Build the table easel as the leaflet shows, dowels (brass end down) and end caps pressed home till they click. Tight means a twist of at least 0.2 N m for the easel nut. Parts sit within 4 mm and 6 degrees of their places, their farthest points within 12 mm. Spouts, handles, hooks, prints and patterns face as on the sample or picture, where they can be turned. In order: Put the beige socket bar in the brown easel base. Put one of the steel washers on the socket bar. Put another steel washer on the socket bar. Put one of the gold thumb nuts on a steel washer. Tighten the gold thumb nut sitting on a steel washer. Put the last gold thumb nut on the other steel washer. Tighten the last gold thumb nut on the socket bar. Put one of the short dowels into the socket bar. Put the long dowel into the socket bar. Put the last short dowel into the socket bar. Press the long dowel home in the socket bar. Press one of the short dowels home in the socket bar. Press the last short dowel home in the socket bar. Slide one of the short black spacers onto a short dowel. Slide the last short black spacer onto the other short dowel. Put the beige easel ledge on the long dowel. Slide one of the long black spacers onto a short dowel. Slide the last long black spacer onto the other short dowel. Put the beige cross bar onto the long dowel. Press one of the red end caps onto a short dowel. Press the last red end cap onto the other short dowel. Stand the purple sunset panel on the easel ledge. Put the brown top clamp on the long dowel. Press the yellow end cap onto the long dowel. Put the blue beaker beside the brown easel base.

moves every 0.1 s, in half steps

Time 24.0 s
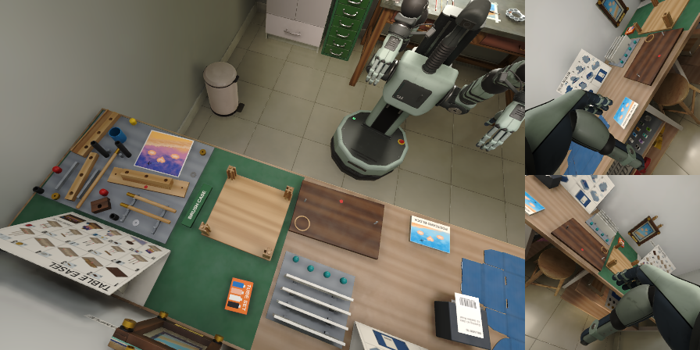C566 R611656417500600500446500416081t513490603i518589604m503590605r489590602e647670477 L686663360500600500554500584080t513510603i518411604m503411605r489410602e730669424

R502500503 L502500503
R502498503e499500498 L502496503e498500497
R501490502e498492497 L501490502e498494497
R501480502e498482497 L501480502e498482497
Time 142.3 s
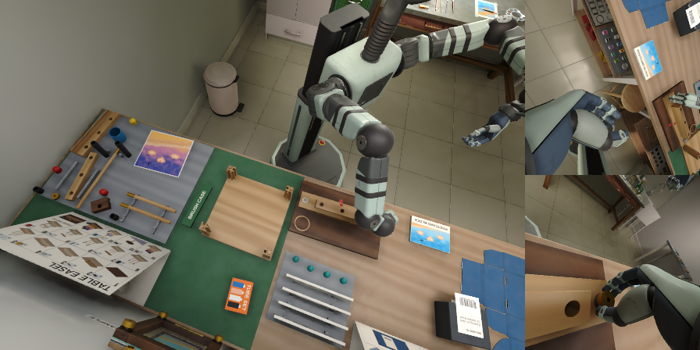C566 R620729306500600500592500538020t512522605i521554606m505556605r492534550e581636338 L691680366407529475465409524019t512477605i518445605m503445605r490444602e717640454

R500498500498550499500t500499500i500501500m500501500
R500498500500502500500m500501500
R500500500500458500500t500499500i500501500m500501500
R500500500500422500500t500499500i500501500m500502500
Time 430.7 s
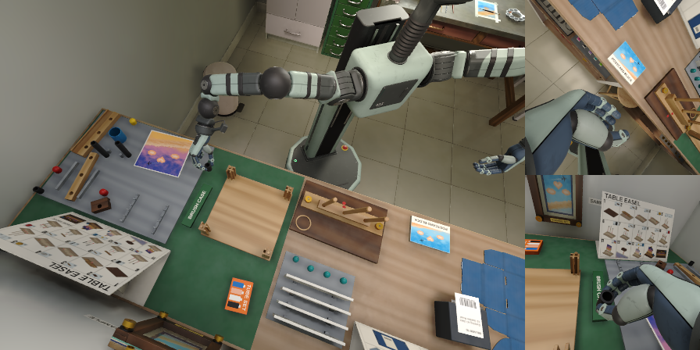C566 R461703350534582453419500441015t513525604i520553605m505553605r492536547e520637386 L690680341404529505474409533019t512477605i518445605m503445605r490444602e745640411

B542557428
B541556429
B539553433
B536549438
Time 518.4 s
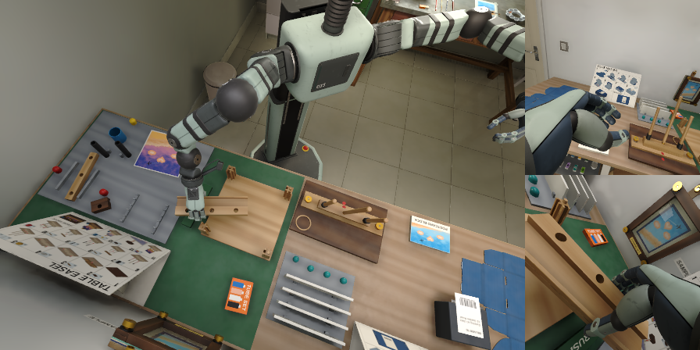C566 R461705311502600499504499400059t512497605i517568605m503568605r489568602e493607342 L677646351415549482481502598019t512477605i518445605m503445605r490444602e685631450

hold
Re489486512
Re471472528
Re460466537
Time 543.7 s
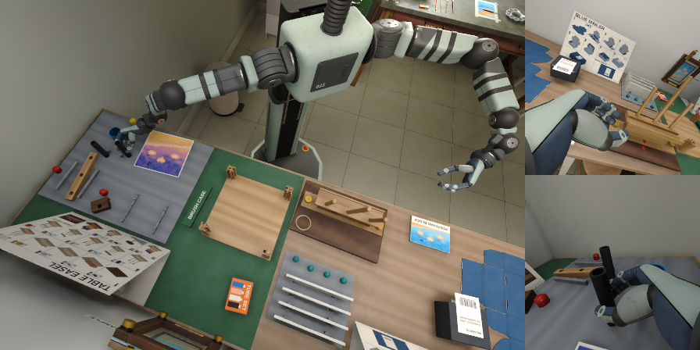C566 R369726379470549418406500535020t513522604i520555605m505554605r492534555e442651384 L651678327407536507496473596019t512477605i518445605m503445605r490444602e682636418

Rt500499500i500496500m500501500
Rt500501500i500499500m500499500
Rt500508498i499498499m500496498
Rt501515496i499496498m500493497r500500498
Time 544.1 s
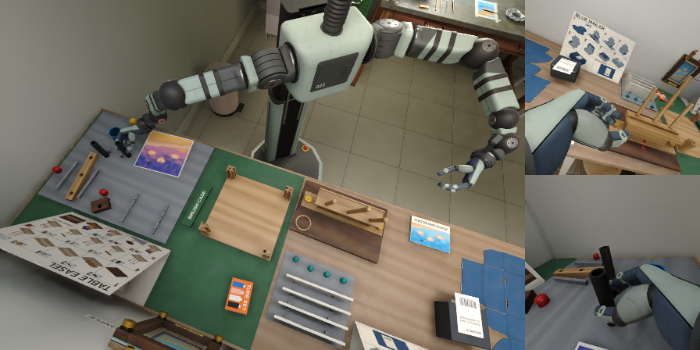C566 R369726379470549418406500535018t513522605i520552605m505554606r492534555e442651384 L651678327407536507496473596019t512477605i518445605m503445605r490444602e682636418

Rt501517495i499494498m500492497
R500496503r500500497
R500494503i499494498m499492497
R499486501t500509497i499496499m499493497r500500498
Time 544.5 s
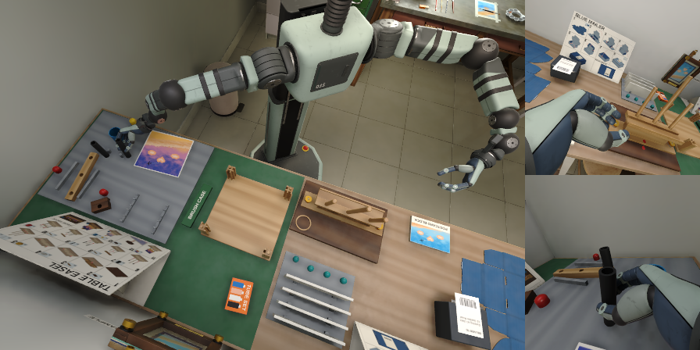C566 R369725379470549419406500535014t513526604i520551605m506554605r492534552e442650384 L651678327407536507496473596019t512477605i518445605m503445605r490444602e682636418

R500476500t500507498i500497499r500500498
R501464501r500500498
R502458504t500508498i500497499m500494498r500500498
R500464503r500500498
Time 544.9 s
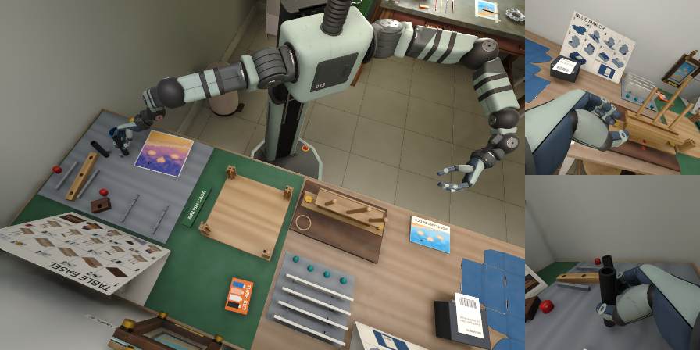C566 R369719379470549419406500535014t513525604i520551604m505553605r492534550e442646382 L651678327407536507496473596019t512477605i518445605m503445605r490444602e682636418

R500474503
R500486503
Rr500501499
hold
hold
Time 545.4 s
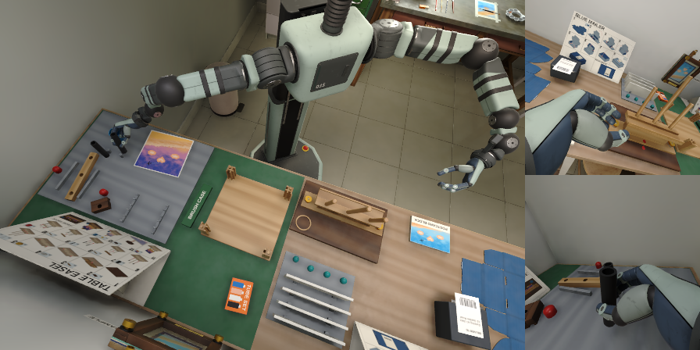C566 R369716379470549418406500535014t513525604i520551604m505553605r492535548e442644382 L651678327407536507496473596019t512477605i518445605m504445605r490444602e682636418

hold
Rr500501499
R503500500
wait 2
R511494494500498500500
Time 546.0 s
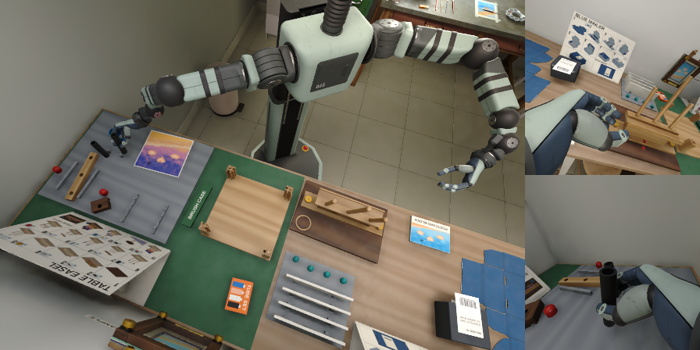C566 R370716379470549418406500535014t513525604i520551604m505553605r492536547e442644381 L651678327407536507496473596019t512477605i518445605m504445605r490444602e682636418

R524492484500494500500
R543488469499488499500
R558484456499482499500
R568480446499478499500t499509497m500493497
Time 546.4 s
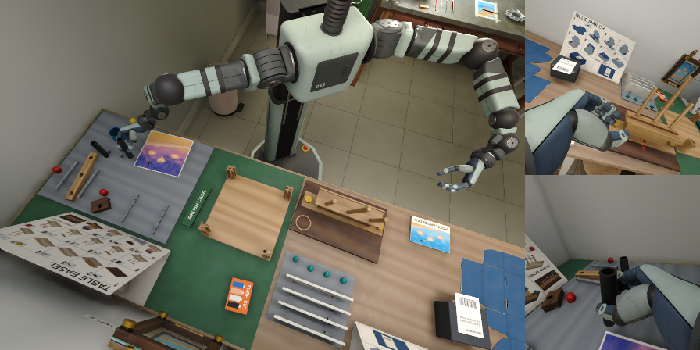C566 R378714372476549416404501528014t513525604i520551604m505553605r492536547e443640380 L651678327407536507496473596019t512477605i518445605m503445605r490444602e682636418

R573478440499478499500t499511497i499497499
R576478440500478497500t500512497i499496499m500492497
R577480438498476496500t500513497m499491497
R574480438497476497500t500513496
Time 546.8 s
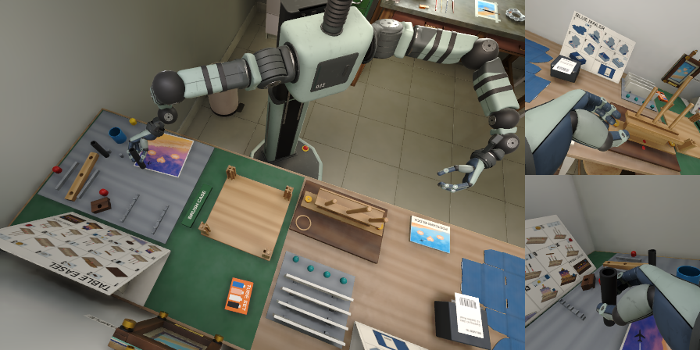C566 R396709357493549413401503510013t513526604i520550605m505553605r492536547e445635376 L651678327407536507496473596019t512477605i518445605m503445605r490444602e682636418

R574480438497476497500i499495499
R574480438500476497500
R574480438500476497500
R576480440497476497500t500510497i500496498e510468493
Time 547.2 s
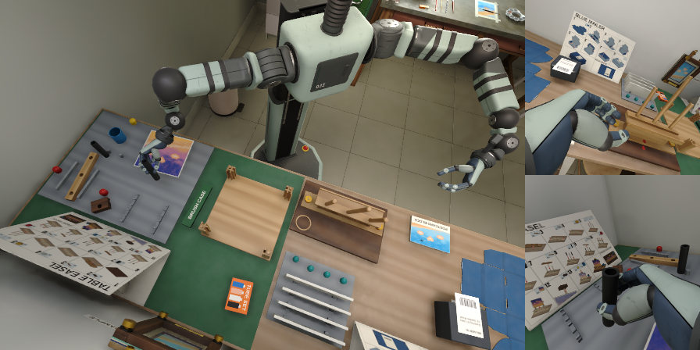C566 R410706346506549413400504495013t513526604i519550605m505553606r492536547e447629373 L651678327407536507496473596019t512477605i518445605m503445605r490444602e682636418

R576480440497476497500t500509498i500497499m500492497
R574478438499476499500t499508498i500498499
R574478438500476497500
R576480437500476497500
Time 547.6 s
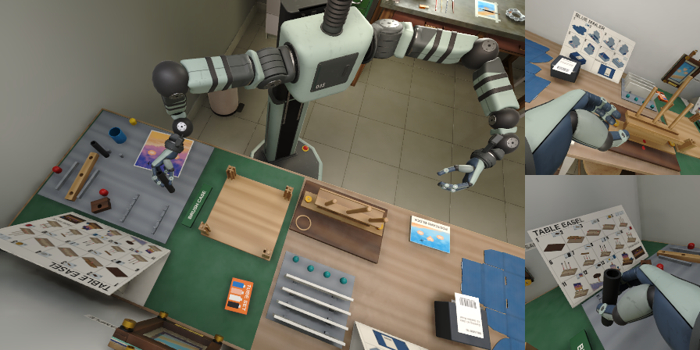C566 R429701330524548415403506476013t513526604i520550605m505553605r492536547e450622371 L651678327407536507496473596019t512477605i518445605m504445605r490444602e682636419

R574480438500476497500
R574480438499474499500
R573480440499472499500
R574480438499472499500e518470492
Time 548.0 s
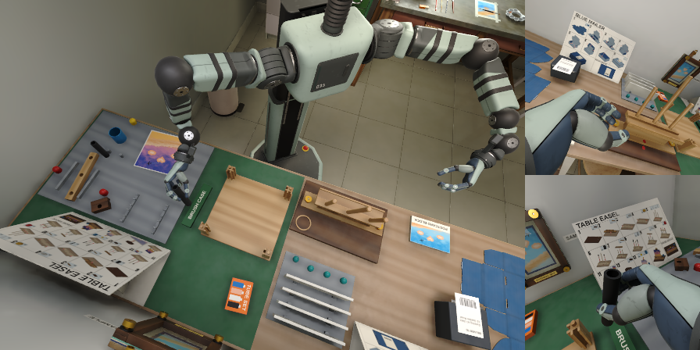C566 R446697317540547421409506458013t513526604i520550604m505553605r492536547e454616368 L651678327407536507496473596019t512477605i518445605m503445605r490444602e682636419

R573480440500474497500e522470488
R573478437500474497500e536476468
R573478437499474499500e540480461
R574480435499472499500e536480471
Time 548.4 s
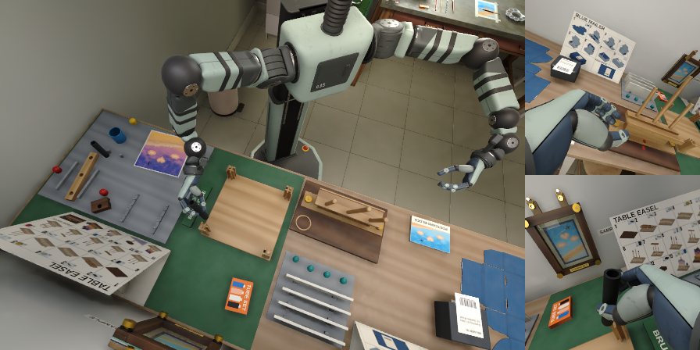C566 R462693303555546430419507442013t513526604i520550604m505553605r492536547e460610362 L652678327407536507496473596019t512477605i518445605m503445605r490444602e682636419

R576480437500472497500
R576480437500474497500
R573478437500474500500
R573478437500474500500
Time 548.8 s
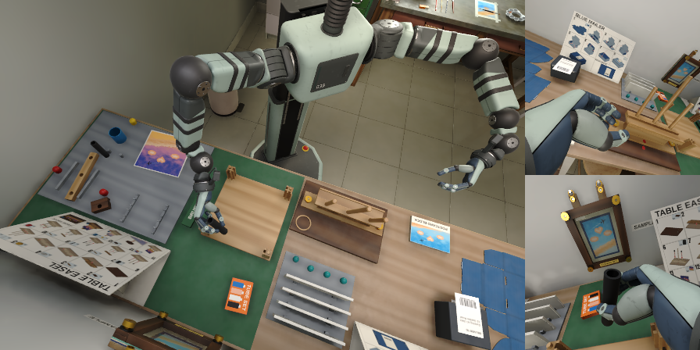C566 R478689290568546442432508427013t513526604i520550604m505553605r492536547e467607358 L651678327407536507496473596019t512477605i518445605m504445605r490444602e682636419

R576478440499472499500
R579480451499472499500
R585482462499470499500e519500482
R591482479500466500500e515500487
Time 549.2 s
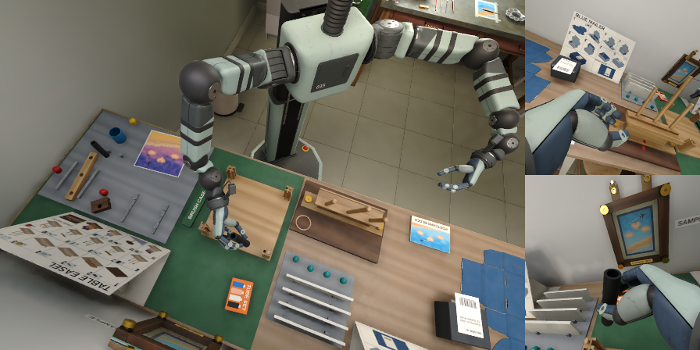C566 R497685280579545458450508414013t513526604i520550604m505553605r492536547e472606354 L652678327407536507496473596019t512477605i518445605m503445605r490444602e682636419

R597482493500464500500e524498484
R602480502499462501500e533496479
R603482504497462500500e536498476
R605482502499462499500
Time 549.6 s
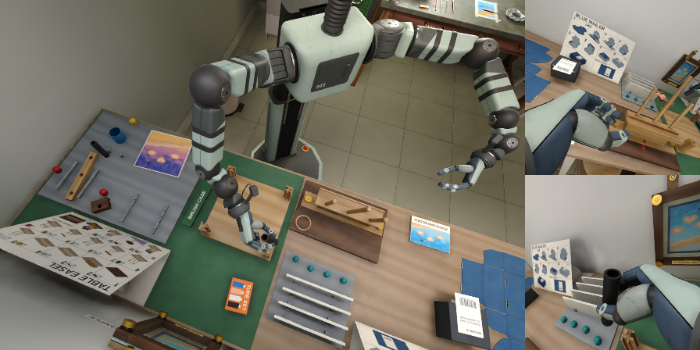C566 R519682280587545481475507403013t513526604i520550604m505553605r492536547e478605350 L652678327407536507496473596019t512477605i518445605m503445605r490444602e683636419

R602484502500462500500
R603482504500462500500
R603482504500462500500
R603482504499462501500
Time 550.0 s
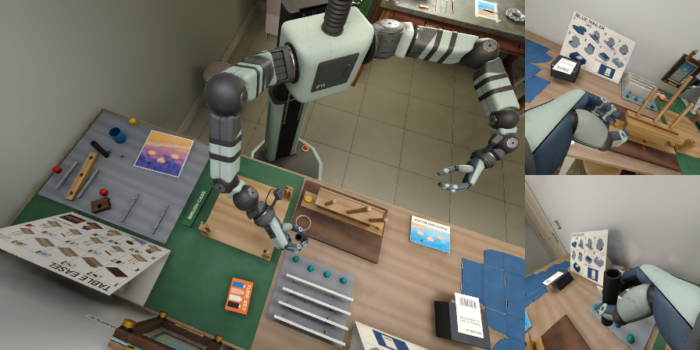C566 R541679281589545506503507400013t513526604i520550604m505553605r492536547e487605345 L652678327407536507496473596019t512477605i518445605m503445605r490444602e683636419

R605482502497462500500
R606482504499462499500
R605484502500462500500
R602484502500464500500
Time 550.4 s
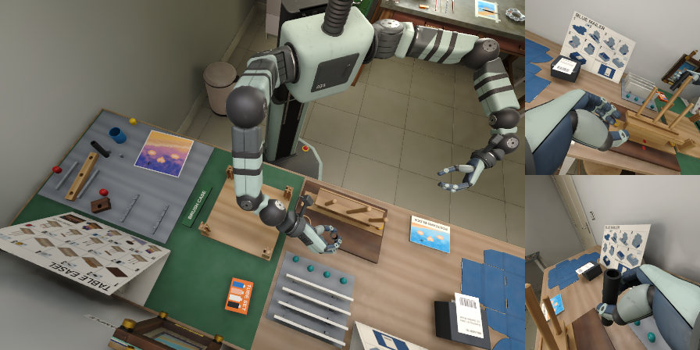C566 R564675282584545530531507405013t513526604i520550604m505553605r492536547e498609340 L652678327407536507496473596019t512477605i518445605m504445605r490444602e683636419

R602482502500464500500
R601482504499464499500
R598484504497466500500
R591484506499470501500
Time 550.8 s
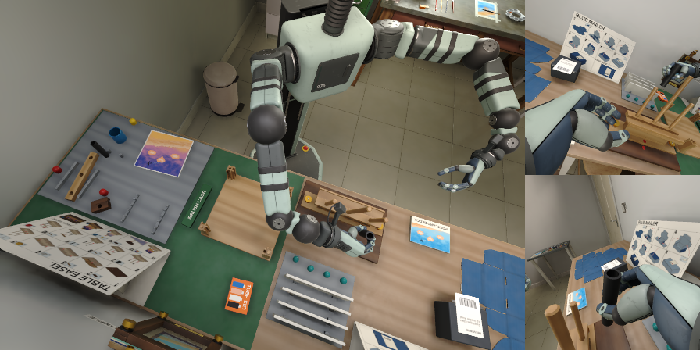C566 R582673283575546548551506414013t513526604i520550604m505553605r492536547e510617334 L652678327407536507496473596019t512477605i518445605m503445605r490444602e683636419

R582482509500476500500
R570480513499484499500
R559480517499492499500
R540482516
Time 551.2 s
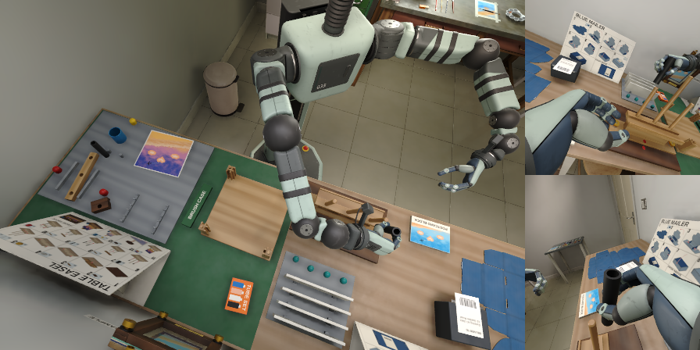C566 R599669286568546558562506422013t513526604i520550604m505553605r492536547e519623333 L652678327407536507496473596019t512477605i518445605m503445605r490444602e683636419

R523486513
R509492508
hold
hold
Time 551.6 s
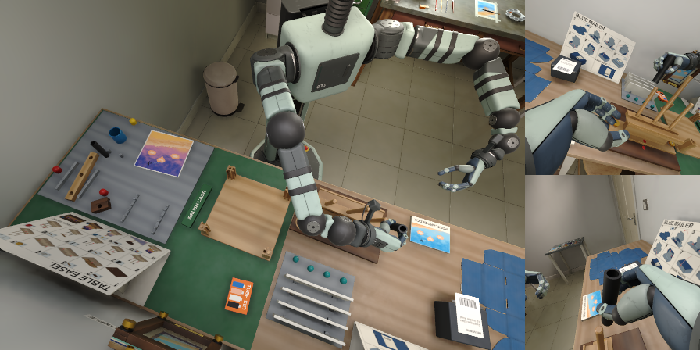C566 R601668287568546557562506422013t513526604i520550604m505553605r492536547e520622333 L652678327407536507496473596019t512477605i518445605m503445605r490444602e683636419

hold
hold
R496498504
R493498504
hold
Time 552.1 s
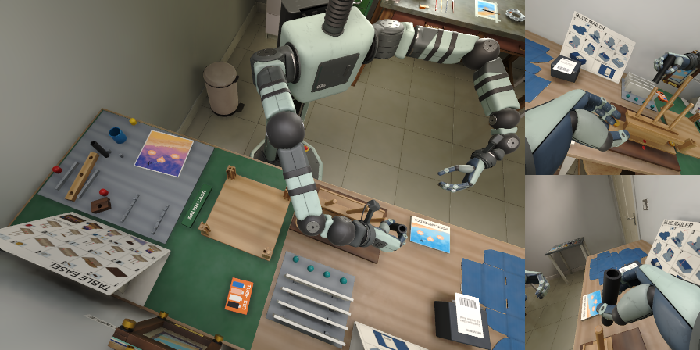C566 R601668287568546557562506422013t513526604i520550604m505553605r492536547e520622333 L652678327407536507496473596019t512477605i518445605m503445605r490444602e683636419

hold
hold
R499498504
R499498507499500501500
R499498510497500503500
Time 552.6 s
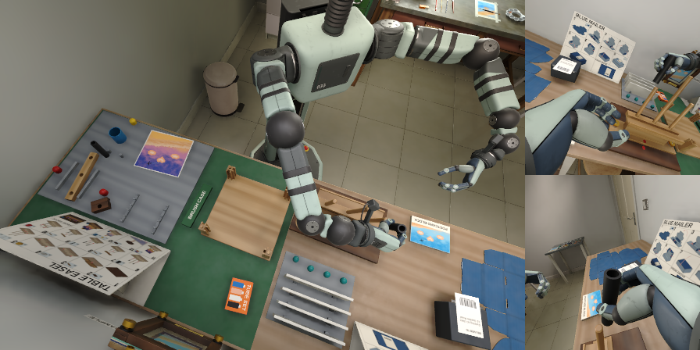C566 R601668288568546557562506422013t513526604i520550604m505553605r492536547e520621334 L652678327407536507496473596019t512477605i518445605m503445605r490444602e683636419

R499498513497500503500
R500498514497498503500
R500498514496498504500
R500498511497500506500
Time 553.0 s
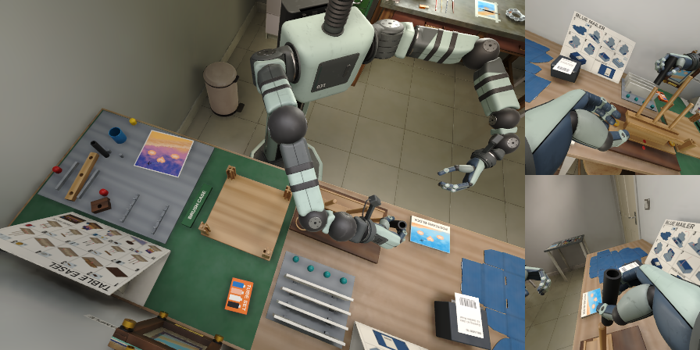C566 R601668290566549557562506422013t513526604i520550604m505553605r492536547e521618335 L652678327407536507496473596019t512477605i518445605m503445605r490444602e683636419

R500498511497500506500
R500498514496498504500
R500498514496498504500t500509497i500499500m500492496
R499502513
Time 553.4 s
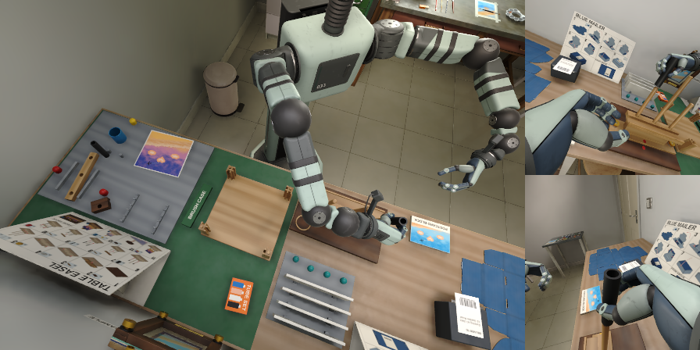C566 R602668292564553556563507422013t513526604i520550605m505553605r492536547e523614336 L652678327407536507496473596019t512477605i518445605m503445605r490444602e683636419

R500502508499500501500
R499506507
R499508504
R497510506
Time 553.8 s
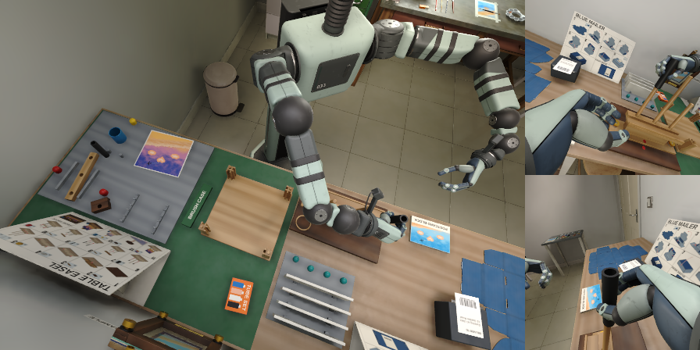C566 R602669293563554556563507422013t513526604i520550605m505553605r492536547e523613337 L652678327407536507496473596019t512477605i518445605m503445605r490444602e683636419

R497510506
R497508506
R499506504
R499504504
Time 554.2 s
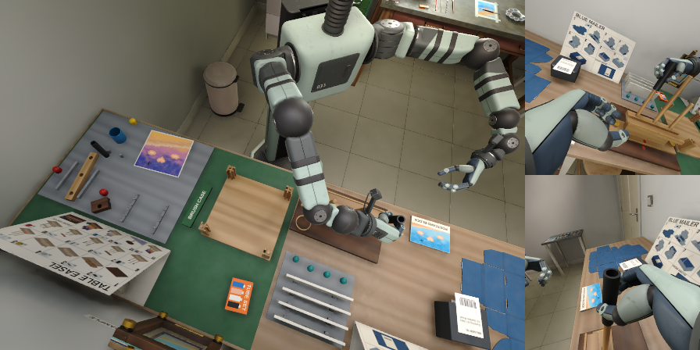C566 R603671293563554556563507422013t513526604i520550605m505553605r492536547e524614337 L652678327407536507496473596019t512477605i518445605m503445605r490444602e683636419

hold
hold
hold
R496502502
R497508503
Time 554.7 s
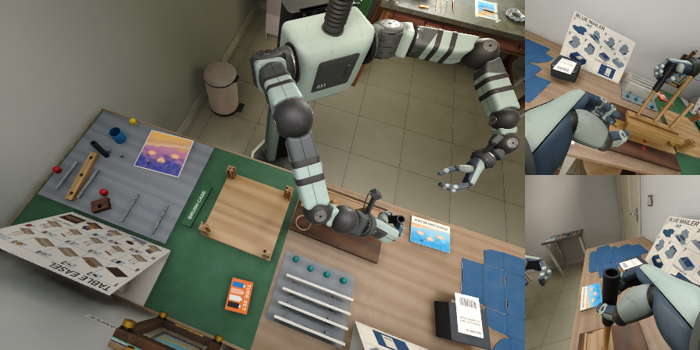C566 R603672294563554556563507422013t513526604i520550605m505553605r492536547e524614336 L652678327407536507496473596019t512477605i518445605m503445605r490444602e683636419

R497520506
R497532509499500501500
R500546511
R503556514t500506499i499500500m500493498
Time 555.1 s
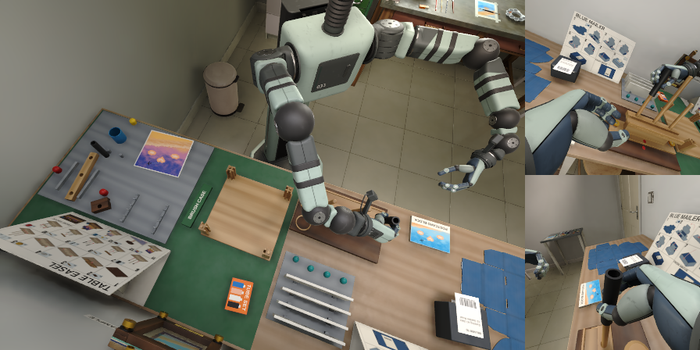C566 R603677294563554555563507422013t513526604i520550605m505553605r492536547e525617336 L652678327407536507496473596019t512477605i518445605m503445605r490444602e683636419

R505564518
R503566520t500507498m500493497
R503564520t500510497i500498499m500492496
R503558517e520544494
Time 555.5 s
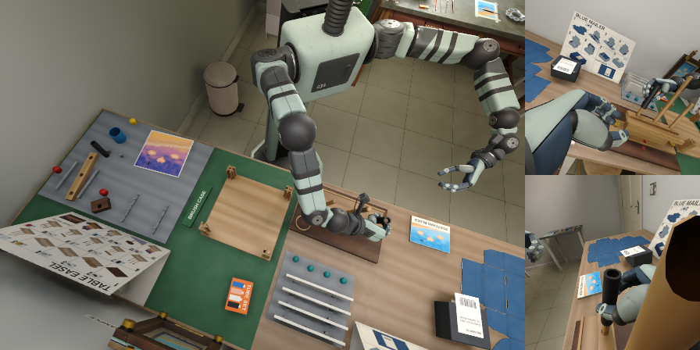C566 R604693298563554555563507422014t513525604i519550605m506553605r492536547e528625334 L652678327407536507496473596019t512477605i518445605m503445605r490444602e683636419

R503546514t499505499i501500500m499494498
R500534511t499507498
R499520507t499508498i500499500m499493497
R497510506t499507498m500493497
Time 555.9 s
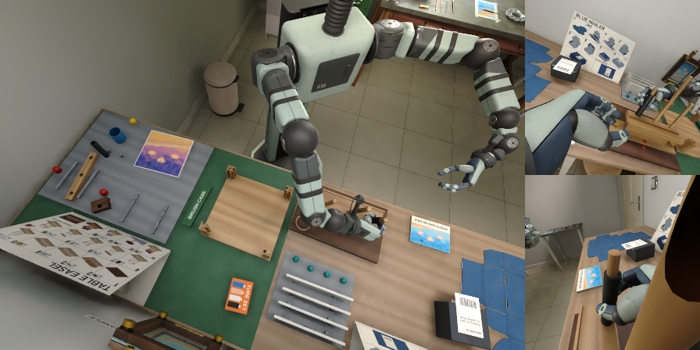C566 R605701300563554555563507422014t513525604i520550605m505553605r492536547e530630333 L652678327407536507496473596019t512477605i518445605m503445605r490444602e683636419

R499504504t499505499m500494498
Rm500494498
Rr500500501
hold
Rt500505499m500496498
